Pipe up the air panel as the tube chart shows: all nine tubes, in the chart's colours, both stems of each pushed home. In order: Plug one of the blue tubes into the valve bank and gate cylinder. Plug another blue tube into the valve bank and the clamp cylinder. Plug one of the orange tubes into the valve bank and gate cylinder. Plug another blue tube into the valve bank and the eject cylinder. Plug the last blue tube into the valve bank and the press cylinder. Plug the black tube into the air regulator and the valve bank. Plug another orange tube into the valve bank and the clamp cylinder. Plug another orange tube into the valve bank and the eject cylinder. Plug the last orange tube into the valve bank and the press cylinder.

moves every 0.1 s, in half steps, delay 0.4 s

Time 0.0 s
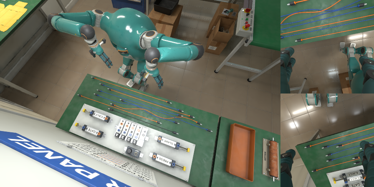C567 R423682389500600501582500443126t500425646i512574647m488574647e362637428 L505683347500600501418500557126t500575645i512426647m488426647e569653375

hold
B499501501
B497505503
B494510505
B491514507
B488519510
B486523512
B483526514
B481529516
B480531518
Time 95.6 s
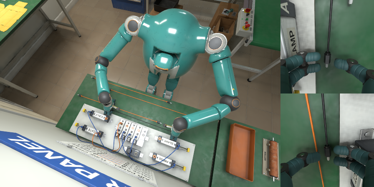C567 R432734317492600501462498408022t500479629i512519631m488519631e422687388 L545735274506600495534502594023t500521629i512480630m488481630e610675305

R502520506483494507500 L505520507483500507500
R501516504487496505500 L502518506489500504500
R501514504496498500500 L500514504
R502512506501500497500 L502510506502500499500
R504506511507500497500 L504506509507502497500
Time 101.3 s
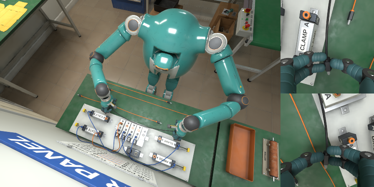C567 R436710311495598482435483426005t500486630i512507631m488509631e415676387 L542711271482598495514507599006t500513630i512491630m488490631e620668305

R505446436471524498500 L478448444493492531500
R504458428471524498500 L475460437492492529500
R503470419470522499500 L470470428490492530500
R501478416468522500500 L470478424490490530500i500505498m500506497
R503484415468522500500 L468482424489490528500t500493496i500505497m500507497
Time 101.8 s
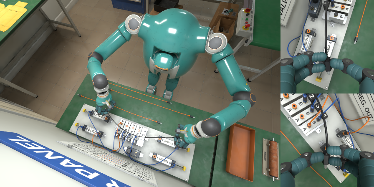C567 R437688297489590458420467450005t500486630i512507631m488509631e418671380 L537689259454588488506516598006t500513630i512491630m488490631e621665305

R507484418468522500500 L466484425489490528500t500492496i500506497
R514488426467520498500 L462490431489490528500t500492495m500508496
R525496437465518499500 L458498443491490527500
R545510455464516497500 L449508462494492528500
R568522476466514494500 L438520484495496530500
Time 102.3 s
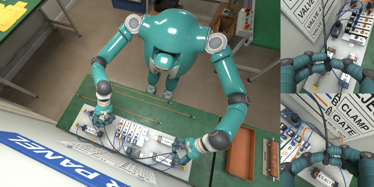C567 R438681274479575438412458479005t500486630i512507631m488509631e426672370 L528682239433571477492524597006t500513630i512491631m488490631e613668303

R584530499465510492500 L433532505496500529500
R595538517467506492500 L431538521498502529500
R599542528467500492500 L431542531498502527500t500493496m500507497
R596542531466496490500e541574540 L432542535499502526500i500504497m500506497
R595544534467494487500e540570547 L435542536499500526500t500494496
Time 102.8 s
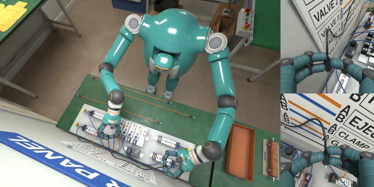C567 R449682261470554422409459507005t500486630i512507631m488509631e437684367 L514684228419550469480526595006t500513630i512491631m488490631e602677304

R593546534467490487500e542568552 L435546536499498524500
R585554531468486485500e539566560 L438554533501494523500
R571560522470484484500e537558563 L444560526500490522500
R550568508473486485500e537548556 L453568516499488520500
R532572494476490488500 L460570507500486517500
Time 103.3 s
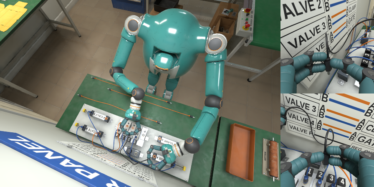C567 R476693268476530408405473516005t500486630i512507630m488509631e449704378 L495694236409528470476521595006t500513630i512491630m488490631e592692313

R516566485484494491500e551534532 L470568499500488511500
R504548483490498495500e554526522 L476550494500494506500
R500526489e534512510 L488526496
R500510496
L500500500500498500500
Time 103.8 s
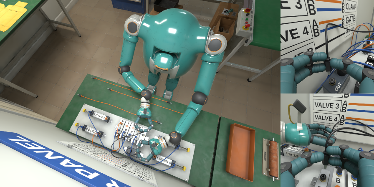C567 R491711270489508401401489510005t500486630i512506630m488509631e461717392 L482711241408511461463515592006t500513630i512491630m488490631e578703324

hold
hold
hold
R495504498 L500504500
R490508497e509506507 L500508500
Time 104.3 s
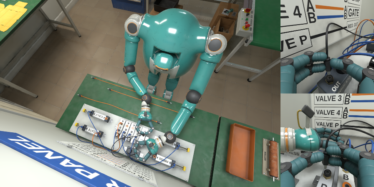C567 R491715268489505401401490510005t500486630i512506630m488509631e465719393 L479716240409509459461515591006t500513630i512491630m488490631e574703325

R491512499e519510510 L500510500
R498514501e519508510 L500510500
R500512500e513504506 L500506500
R500508500e510502503 L500506500
R498508501e510504505 L500510500
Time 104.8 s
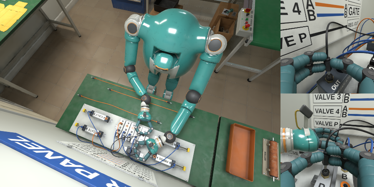C567 R490717268489505401401490510005t500486630i512506630m488509631e467720394 L479718240409509459461515591006t500513630i512491630m488490631e574703325

R500508500e515504505 L498510501
R500508500e510504505
L500506500t500493496i500505497m500507497
Lt500492496i500506497
Lt500492495m500508496
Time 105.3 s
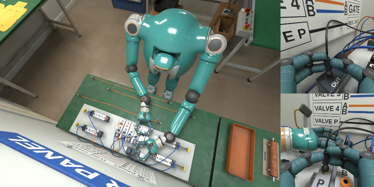C567 R490719268489505401401490510005t500486630i512506630m488509631e471721396 L479719240409509459461515591006t500513630i512491630m488490631e573702326

Rt500511494i500493496m500490495 Lt500490494i500508496m500510495
Rt500516489i500489493m500485491 L500506500t500484489i500512492m500514492
R500508500t500519487i500486492m500483490 L500508500t500482487i500515490m500517490
R498514501t500519486i500486491m500482489 L502516499t500481487
R498522501t500519486e521506509 L502524499
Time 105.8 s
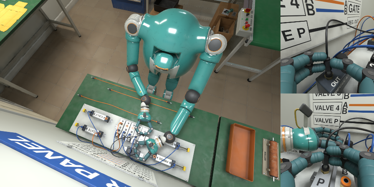C567 R490719268489505401401490510005t500486630i512506630m488509631e471721396 L479719240409509459461515591006t500513630i512491631m488490631e573703326

R497526499t500520486i500486491e530508512 L502526499
R497534499e530508512 L502534499i500515490
R497536499e526508511 L502536499
R497532499e523506508 L502532499
Re516506507
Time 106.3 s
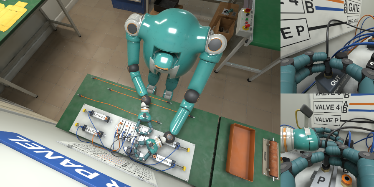C567 R490720268490504401401490510003t500487630i512505630m488509631e475722397 L479721240409508459461515591005t500512630i512492631m488489631e571702326

L501530497
R495520498i500485490m500480488 L501522497
R495510498e500504504 L501510497
R495502498504502500500 L501504497501500497500
R495498498 L502500499
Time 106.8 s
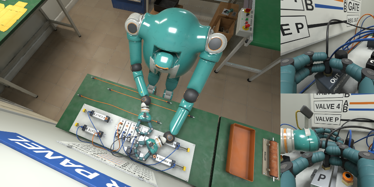C567 R490721268490503401401491510003t500487631i512506631m488510632e479722398 L479722240409507459461515591005t500512630i512491631m488489631e570701326

L502498499
R497498497
hold
Lt500484489i500513492m500515492
hold
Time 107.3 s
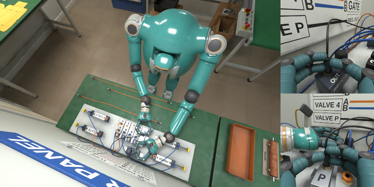C567 R490721268489506401401490510003t500487631i512505630m488509632e478723398 L479722240409509459461515591005t500512630i512492631m488490631e572703326

Rt500520485m500481488 Lt500484488m500515491
R498502501t500514490i500492494m500487492 L500502500t500489492i500507495m500510494
R500504500t500502496i500505498m500500496 L500504500t500499496i500496498m500499497
Rt500494498i500513500m500509498 Lt500507499i500489499m500492499
Rt500492499i500515501m500510499 Lt500508500i500488500m500490500
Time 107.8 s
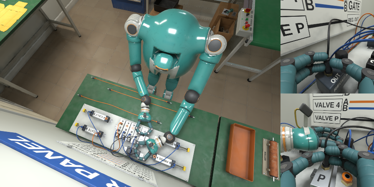C567 R490721268489506401401490510003t500487631i512504630m488509632e478723398 L479722240409509459461515591004t500512630i512493631m488490631e572703326

Rt500492500i500512501m500510500 L501510502t500508501i500490501
R500506506t500496501i500505501m500505501 L503512503501502497500t500504501i500496501m500496501
R501496523507496502500t500499500i500501500m500501500 L520496507500504496500t500501500m500499500
R502486542515492505500t500501500 L537476513500506494500t500499500
R501476547523490508500 L536450516498512490500
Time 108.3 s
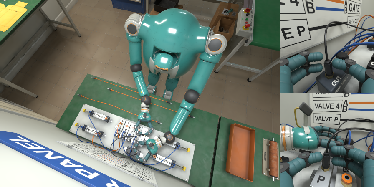C567 R490721268489505401401490511021t500480629i512518631m488518630e479722398 L479721240409508459461515591021t500520629i512482630m488482630e571702326

R500468543529490514500 L527430515497520486500e568476460
R488466541533494517500 L523428515497522482500
R472470543536498516500e427466477 L523436519500522478500
R451476545536498514500e425462480 L524452527501520476500
R433482543536498514500e424458487 L524468534501518476500
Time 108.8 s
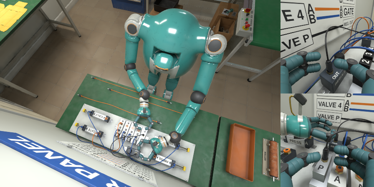C567 R490716278495520402402483502022t500480629i512519631m488519630e462721400 L486711243407515468471520594023t500520630i512481631m488481631e586702322

R416488544536498516500e419454495 L523486538502516473500
R407488543536496516500e417446502 L524490540502516473500
R403492544536492514500e417442513 L525496542502514473500
R402492545535490512500e419438519 L526496544502512471500
R402494547533488513500e424436525 L526498544502510471500
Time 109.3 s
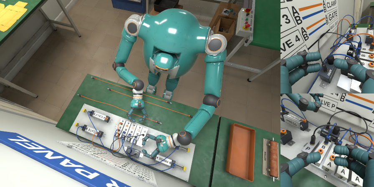C567 R476711291492550414405469491022t500480629i512519631m488519630e441710397 L493700251408537484492523597022t500520630i512481631m488481631e598692313

R403492544532488511500e431434531 L525494542502510471500
R402494545532486511500 L526498544501510470500
R400498548530484512500 L523500543501508470500
R405504548530482510500 L522508541502506471500
R404506546530482510500 L520512540501506470500
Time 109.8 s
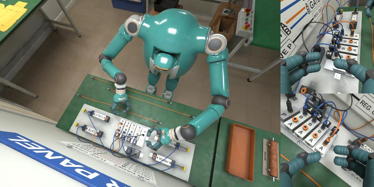C567 R450709304492573433411464471022t500480629i512519631m488519630e420693403 L500699263420560493508521597022t500520630i512481631m488481631e606684309

R406512545529482508500 L518522536501506470500
R404520546529482508500 L517530532501506470500
R406524545526482507500 L516538530501504470500
R406526545524480508500 L514542529499502470500
R405530548524480506500 L514546529498502468500
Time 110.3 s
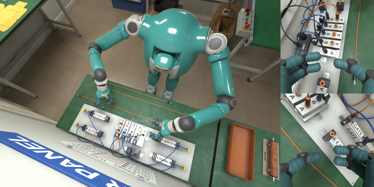C567 R424710318494589454422467447022t500480629i512519631m488519630e408677414 L507702274440580498519517597022t500520630i512481631m488481631e607677305

R407530547524480506500 L514544529498504468500
R409530546522480506500 L513544527499504470500
R409530547522480506500 L515546526499502470500
R409532547521478505500 L513548527498502468500
R412534545521476505500 L513550527498502468500
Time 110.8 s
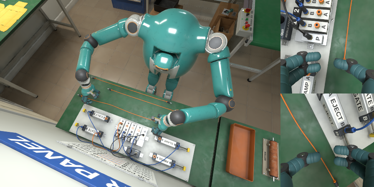C567 R398717331496597475435478427022t500480629i512519631m488519630e405669420 L512714282465594499526511596022t500520630i512481631m488481631e602675304

R422542541521474505500 L511554523497502469500
R436548534521474505500 L508554520497504469500
R453544523517480506500 L506548515499504475500
R469536514516486507500 L504540509500504483500
R486522508 L502524506501502491500
